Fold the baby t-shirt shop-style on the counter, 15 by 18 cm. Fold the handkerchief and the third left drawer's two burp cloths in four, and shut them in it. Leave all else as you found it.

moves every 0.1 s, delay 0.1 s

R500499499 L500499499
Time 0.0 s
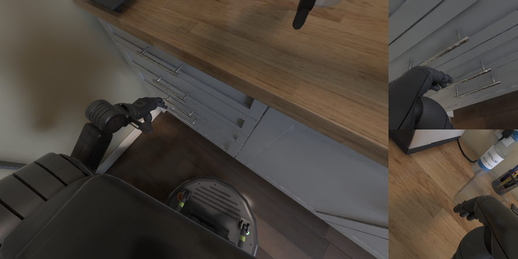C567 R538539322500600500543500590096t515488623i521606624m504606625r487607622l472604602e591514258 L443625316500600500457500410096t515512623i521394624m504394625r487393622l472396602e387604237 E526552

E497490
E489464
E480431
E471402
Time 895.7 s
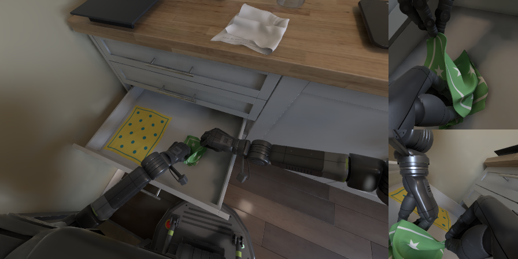C562 R497643308443578525430438535000t512539625i517549625m504546625r488547621l472549610e602583258 L474666301499600505441503419000t515459626i521446626m504450627r487453622l472451609e399617231 E514546

hold
L500497499
L500495499
L500491500
L500488499
L500485499
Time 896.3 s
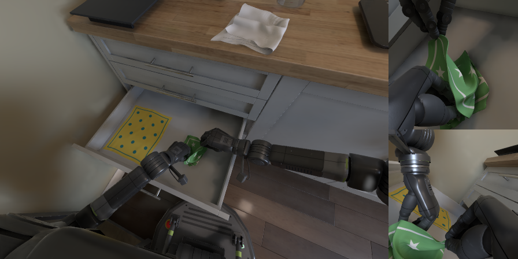C562 R497643308443578525430438535000t512539625i517549625m504546625r488547621l472549610e602583258 L474663301499600504441503419000t515459626i521446626m504450627r487453622l472451609e398617231 E514546

L500486499
L500488500
L500490500
L500494500
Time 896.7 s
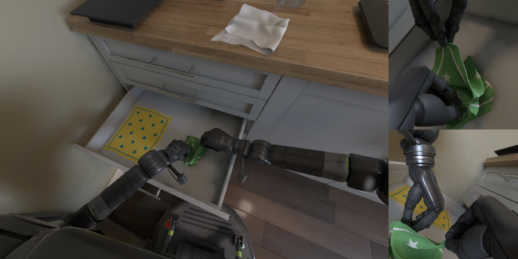C562 R497643308443578525430438535000t512539625i517549625m504546625r488547621l472549610e602583258 L474658301499600504441503419000t515459626i521446626m504450627r487453622l472451609e398616232 E514546

hold
hold
L500499499
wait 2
L498499500
L496499500
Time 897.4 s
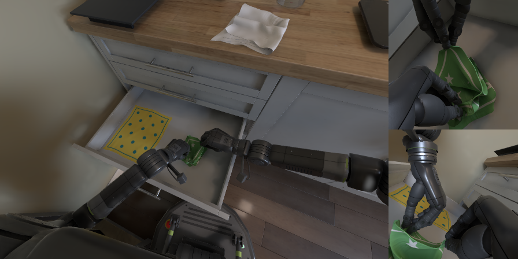C562 R497643308443578525430438535000t512539625i517549625m504546625r488547621l472549610e602583258 L474658301499600504441503419000t515459626i521446626m504450627r487453622l472451609e398616232 E514546

L493499501
L492498501
L491498502
L490499503
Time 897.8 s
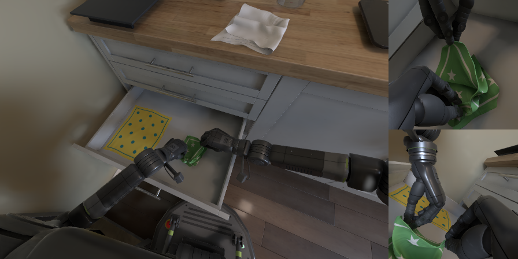C562 R497643308443578525430438535000t512539625i517549625m504546625r488547621l472549610e602583258 L471657302499600504441503419000t515459626i521446626m504450627r487453622l472451609e395614232 E514546

L490501503
L493503502
L497506502
L501508503
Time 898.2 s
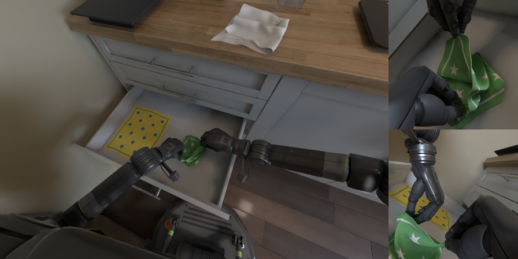C562 R497643308443578525430438535000t512539625i517549625m504546625r488547621l472549610e602583258 L468658303499600504441503419000t515459626i521446626m504450627r487453622l472451609e393613232 E514546

L503510503
L504509503
L505508502
L506506502
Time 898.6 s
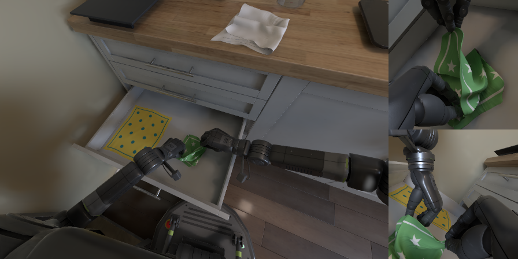C562 R497643308443578525430438535000t512539625i517549625m504546625r488547621l472549610e602583258 L469663304499600504441503419000t515459626i521446626m504450627r487453622l472451609e395614233 E514546

L505504502
L504502501
L503500500
hold
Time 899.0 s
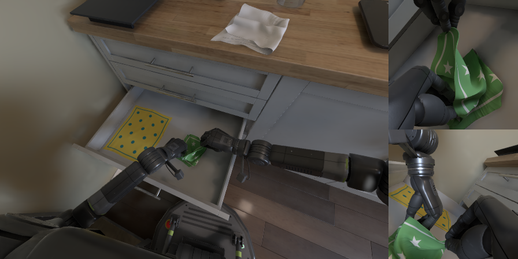C562 R497643308443578525430438535000t512539625i517549625m504546625r488547621l472549610e602583258 L471664305499600504441503419000t515459626i521446626m504450627r487453622l472451609e397616233 E514546

hold
hold
R500501497
R499504494
R498506490
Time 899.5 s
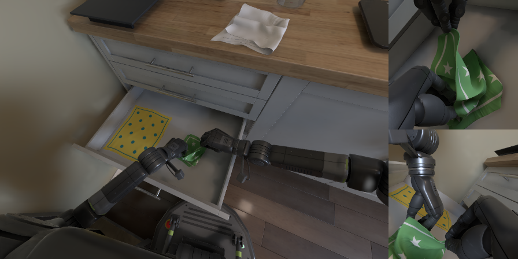C562 R496643307443579525430438535000t512539625i517549625m504546625r488547621l472549610e602584257 L471664305499600504441503419000t515459626i521446626m504450627r487453622l472451609e397616233 E514546

R497508488
R497508488
R497509488
R497508488
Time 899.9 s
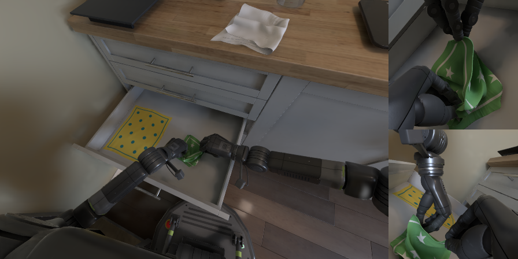C562 R495647302443578525430438535000t512539625i517549625m504546625r488547621l472549610e602589253 L471664305499600504441503419000t515459626i521446626m504450627r487453622l472451609e397616233 E514546

R497508488
R497507489
R498506492
R499503495
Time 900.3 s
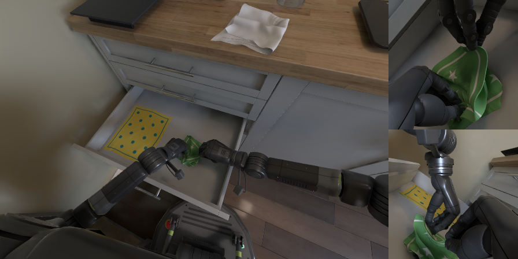C562 R494650298443578525430438535000t512539625i517549625m504546625r488547621l472549610e601593250 L471664305499600504441503419000t515459626i521446626m504450627r487453622l472451609e397616233 E514546

hold
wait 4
L500500499t501481493i500510496m501505496r500498500l500498500
L500501499t500495497i500500498m500495498r500491500l498491501
L499502498t500511499i500489499m500484499r500481500l499481501
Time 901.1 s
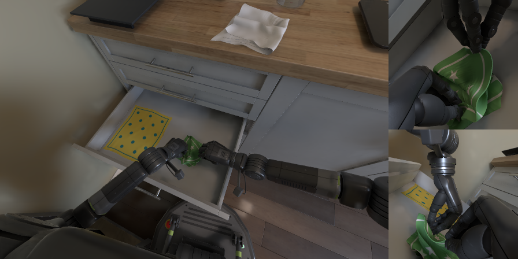C562 R494651298443578525430438535000t512539625i517549625m504546625r488547621l472549610e601593250 L471664305499600504441503419000t516458626i521445626m504450626r487452622l472450609e397616233 E514546

Lt499518499i500486499r500480500l501480500
Lt500519500i500487500m500485500r500487500l502487499
Lt500510500i500494500m500493500r500494500l501494499
Lt500503500
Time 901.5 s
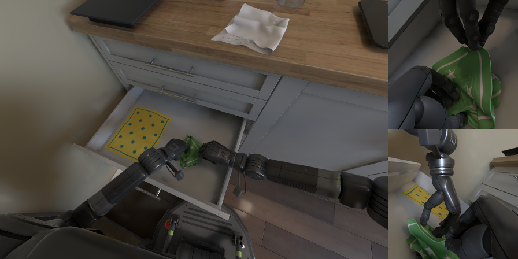C562 R494651298443578525430438535000t512539625i517549625m504546625r488547621l472549610e601593250 L471665305499600504441503419028t515475624i521431625m504432625r487431622l472430609e397616233 E514546

Ll500499500
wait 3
L498500498
L494500496
L490500494
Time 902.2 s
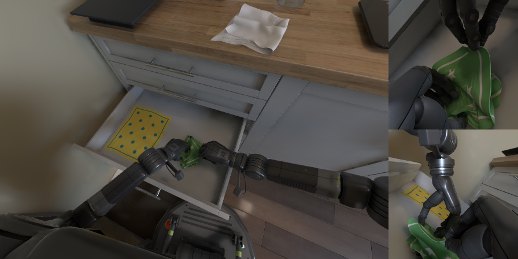C562 R494651298443578525430438535000t512539625i517549625m504546625r488547621l472549610e601593250 L470665304499600504441503419030t515476625i521431625m504431625r487430622l472428609e396615232 E514546

L487498494
L486494494
L486489496
L487486499500502500500
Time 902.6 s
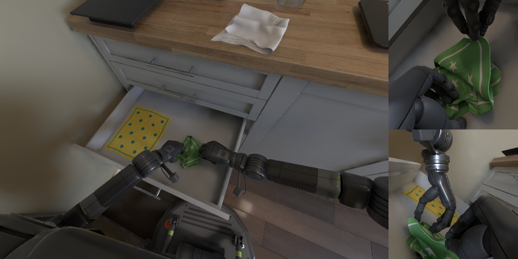C562 R494651298443578525430438535000t512539625i517549625m504546625r488547621l472549610e601593250 L465664302499600504441503419030t515476625i521431625m504431625r487430622l472428609e391611230 E514546

L488485502499505500500
L490486503499506500500
L490486504499507500500
L491486504499507500500
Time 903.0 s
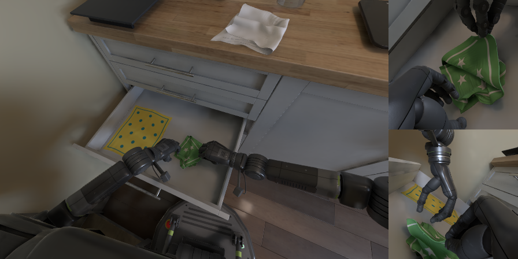C562 R494651298443578525430438535000t512539625i517549625m504546625r488547621l472549610e601593250 L461659303500600503436502423030t515476625i521431625m504431625r487430622l472428609e383605235 E514546

L491486504499507500500
L492487504499507500500
L492487504499508500500
L493487504499508500500
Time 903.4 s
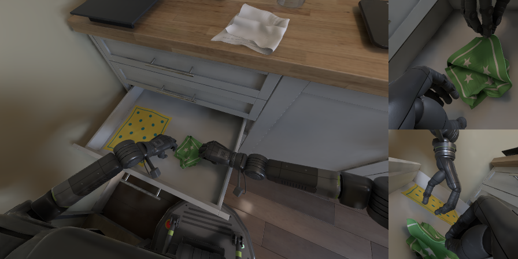C562 R494651298443578525430438535000t512539625i517549625m504546625r488547621l472549610e601593250 L457654305500600502429501430030t515476625i521431625m504431625r487430622l472428609e377597241 E514546

L493488504499507500500
L494488504499506500500
L494490503499506500500
L496491502499505500500
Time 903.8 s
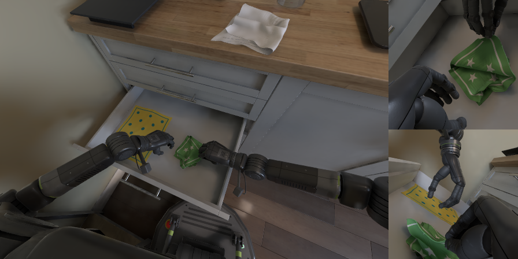C562 R494651298443579525430438535000t512539625i517549625m504546625r488547621l472549610e602593250 L454649307500600501422500437030t515476625i521431625m504431625r487430622l472428609e373590246 E514546

L498494501500504500500
L499496500
hold
hold
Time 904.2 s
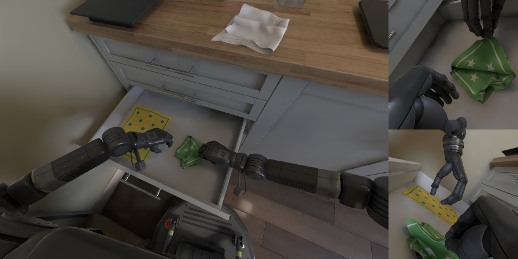C562 R494651298443579525430438535000t512539625i517549625m504546625r488547621l472549610e602593250 L453647307500600500419500441030t515476625i521431625m504431625r487430622l472428609e371588248 E514546

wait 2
R499500498
R497501496
R494503494
R493505492
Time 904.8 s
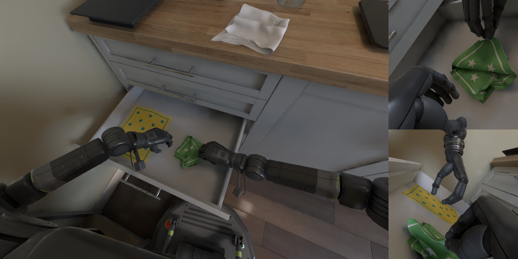C562 R494651297443579525430438535000t512539625i517549625m504546625r488547621l472549610e601594249 L453647307500600500419500441030t515476625i521431625m504431625r487430622l472428609e371588248 E514546

R490506492
R488506493
R486504495
R486504496
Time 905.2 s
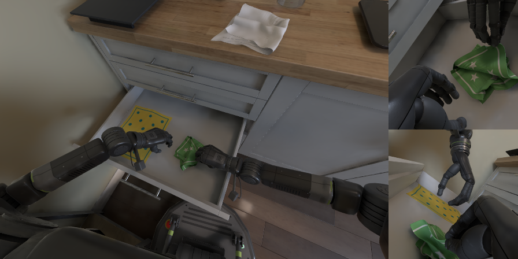C562 R489654294443578525430438535000t512539625i517549625m504546625r488547621l472549610e597600246 L453647307500600500419500441030t515476625i521431625m504431625r487430622l472428609e371588248 E514546

R487503497
R487502499
R490500500
R493499500
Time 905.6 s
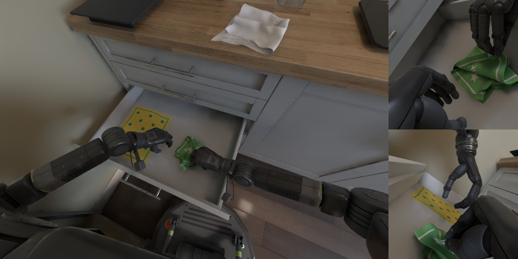C562 R483655294443579525429438535000t512539625i517549625m504545625r488547621l472549610e593604245 L453647307500600500419500441030t515476625i521431625m504431625r487430622l472428609e371588248 E514546

hold
hold
hold
R497499501500500499500 L499498500500501500500
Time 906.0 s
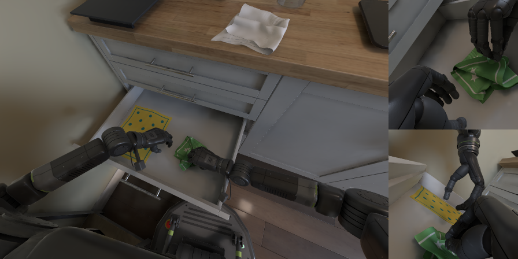C562 R482655294443578525430438535000t512539624i517549625m504545624r488547621l472549610e593605245 L453647307500600500419500441030t515476625i521431625m504431625r487430622l472428609e371588248 E514546

R492499504499500497500 L497497501500502500500
R486499506498500495500 L493496503500504500500
R484500508497500494500 L491495504500506500500
R482501509497500492500 L489494504500507500500
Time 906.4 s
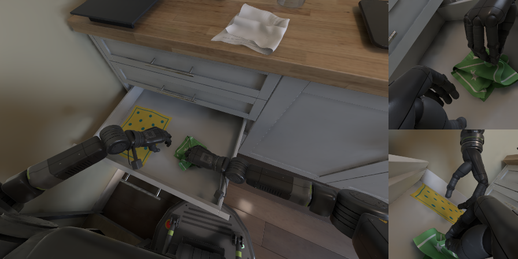C562 R478656296447582523427442536000t512539624i517549625m504545624r488547621l472549610e590607244 L451647308500600500417500444030t515476625i521431625m504431625r487430622l472428609e370586249 E514546

R483501509497500492500 L489493504500508500500
R484501509497501492500e474514497 L489493504500508500500
R486502508496501491500e475511500 L489493505500508500500
R487503507496500491500e476508505 L488493505499507500500
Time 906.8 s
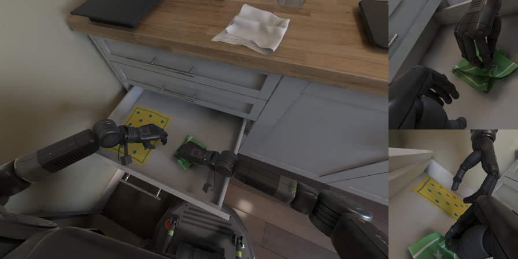C562 R471657300458589518420454539000t512539624i517550625m504545624r488547621l472549610e578614244 L447644311500600500411500455030t515476625i521431625m504431625r487430622l472428609e367576253 E514546

R488505507497500491500e478504509 L488493505499507500500
R489507507497500492500e479502509 L488493505500508500500
R490507506497500492500e480500510 L488493505500508500500
R492507504497500492500 L489493504500507500500
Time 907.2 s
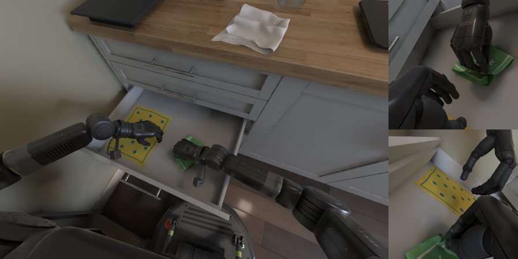C562 R467660303469594513415466541000t512539624i517550625m504545624r488547621l472549610e570615248 L441642313500600500407500464030t515476625i521431625m504431625r487430622l472428609e366571255 E514546

R494507503497500492500 L491494504500506500500
R496506502498500494500 L493495503500505500500
R497504501498500496500 L495495502500504500500
hold
